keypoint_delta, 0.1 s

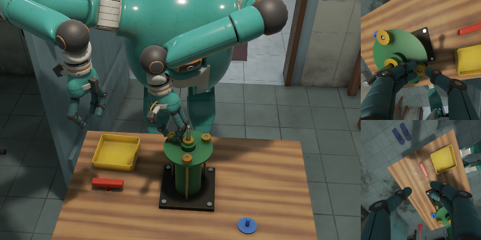R -235 748 835, 0 100 0, 48 0 88, 37, tips 0 -27 145, 12 26 146, -12 26 146. L -31 848 877, 15 99 -6, -89 16 42, 14, tips 0 16 144, 12 -16 146, -12 -15 146. Base. Camera 1049, 0 67 74, 100 1 0

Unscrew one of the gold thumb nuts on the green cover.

R500500500498500496502500504t500500500i500500500m500500500 L499500489514497502493501533t500462475i500531484m500531484 B500500500
